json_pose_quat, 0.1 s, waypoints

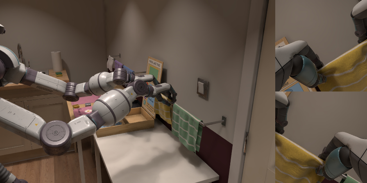R 1030 -21 1077, 53 21 -82, 79 25 57, 1, tips 22 44 154, 31 69 157, 6 62 153. L 987 150 1080, 58 5 -81, -81 -11 -58, 2, tips 21 -44 154, 30 -69 156, 6 -65 155. Base. Camera 693 -1215 1543, 12 94 -31, 99 -13 -1
{"right": {"position": [1.030, -0.021, 1.077], "rotation": [0.158, 0.560, 0.773, 0.251], "gripper": 0.001, "thumb": [0.022, 0.044, 0.154], "index": [0.031, 0.069, 0.157], "middle": [0.006, 0.062, 0.153]}, "left": {"position": [0.987, 0.150, 1.080], "rotation": [0.221, -0.715, 0.630, -0.209], "gripper": 0.002, "thumb": [0.021, -0.044, 0.154], "index": [0.030, -0.069, 0.156], "middle": [0.006, -0.065, 0.155]}, "base": [0.000, 0.000, 0.000]}

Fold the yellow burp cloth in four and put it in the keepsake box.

{"right": {"position": [1.026, -0.023, 1.081], "rotation": [0.159, 0.558, 0.775, 0.252], "gripper": 0.000, "thumb": [0.023, 0.057, 0.150], "index": [0.030, 0.054, 0.152], "middle": [0.006, 0.061, 0.152]}, "left": {"position": [0.983, 0.149, 1.086], "rotation": [0.217, -0.715, 0.632, -0.207], "gripper": 0.000, "thumb": [0.023, -0.058, 0.150], "index": [0.029, -0.059, 0.153], "middle": [0.006, -0.063, 0.154]}}
